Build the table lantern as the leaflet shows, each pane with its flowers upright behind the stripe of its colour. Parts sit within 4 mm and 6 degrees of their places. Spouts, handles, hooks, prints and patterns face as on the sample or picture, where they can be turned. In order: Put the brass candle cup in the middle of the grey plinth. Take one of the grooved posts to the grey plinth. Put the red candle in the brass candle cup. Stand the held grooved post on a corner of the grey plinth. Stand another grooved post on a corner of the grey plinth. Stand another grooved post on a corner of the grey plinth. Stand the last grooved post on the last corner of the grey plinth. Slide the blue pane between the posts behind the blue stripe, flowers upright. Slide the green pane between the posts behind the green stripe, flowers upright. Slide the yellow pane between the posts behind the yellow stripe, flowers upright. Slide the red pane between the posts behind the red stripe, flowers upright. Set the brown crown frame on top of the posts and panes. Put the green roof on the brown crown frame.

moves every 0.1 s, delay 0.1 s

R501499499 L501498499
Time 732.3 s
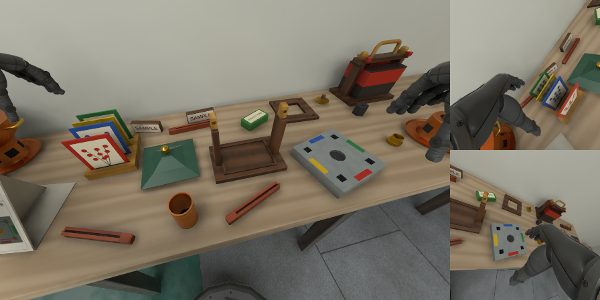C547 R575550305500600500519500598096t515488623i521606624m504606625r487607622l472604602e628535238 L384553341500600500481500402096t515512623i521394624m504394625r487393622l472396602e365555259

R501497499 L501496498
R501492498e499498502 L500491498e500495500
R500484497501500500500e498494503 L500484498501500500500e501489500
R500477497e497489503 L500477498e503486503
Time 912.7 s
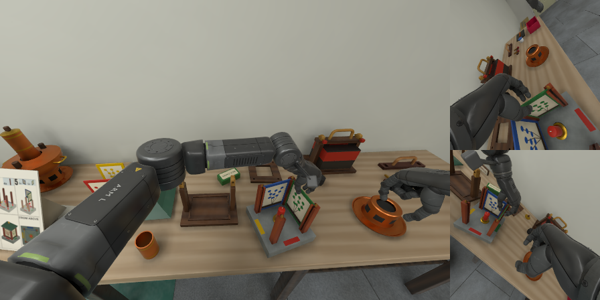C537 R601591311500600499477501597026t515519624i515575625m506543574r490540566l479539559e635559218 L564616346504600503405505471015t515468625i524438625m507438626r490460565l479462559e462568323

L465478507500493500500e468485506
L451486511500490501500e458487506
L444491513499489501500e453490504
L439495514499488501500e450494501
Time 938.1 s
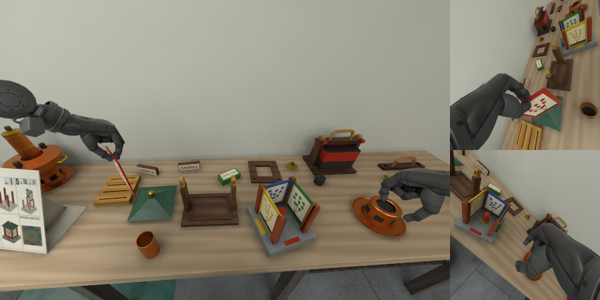C537 R601591311501600500477501597026t515519624i515575625m506543574r490540566l479539559e636559218 L419579345502600503425504433000t515460624i523446625m507446625r490458556l478458551e365557264

L536484485499521500500
L536491484499521500500
Re500501500 L536495484500521500500e507497518
L536498484500522500500e508497519
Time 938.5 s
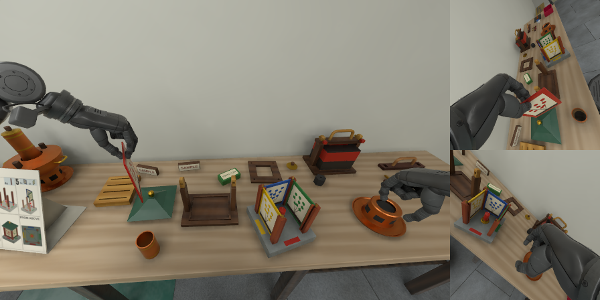C537 R601591311501600500477501597026t515519624i515575625m506543574r490540566l479539559e636559218 L433573339502600502410503457000t515460624i523446625m507446625r490458556l478458551e368557272

L536499484500521500500e510496519
L536500484499521500500
L536500484499521500500
L536499484500521500500
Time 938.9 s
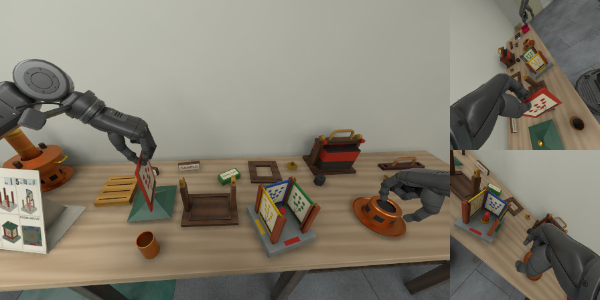C537 R601591311501600500477501597026t515519624i515575625m506543574r490540566l479539559e636559218 L445573333502600501402502480000t515460624i523446625m507446625r490458556l478458551e371556280

L536499484500521500500
L536499484500521501500
L535500483500521501500i499506498m499508496r499499500
L536500483500521500500
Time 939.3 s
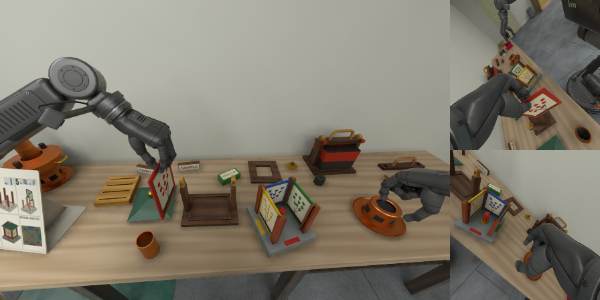C537 R601591311501600500477501597026t515519624i515575625m506543574r490540566l479539559e636559218 L458573327502600501400502508000t515460624i523446625m507446625r490458556l478458551e377555290

L535499483500521500500
L535499484500521500500e526497529
L535499484500521500500e530495529
L536499484500521500500
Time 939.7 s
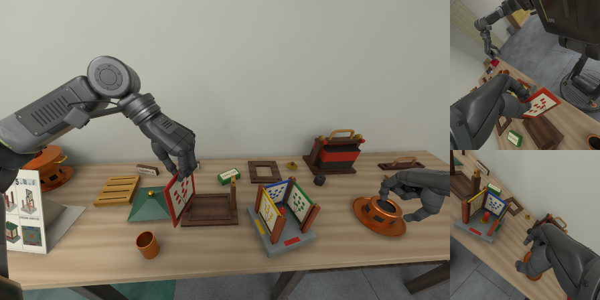C537 R601591311501600500477501597026t515519624i515575625m506543574r490540566l479539559e636559218 L474573320501600501408500539000t515460624i523445625m507446625r490457556l478458551e386555302

L535499483500521500500
L532499485500519500500
L526499487500515500500
L517499491500510500500
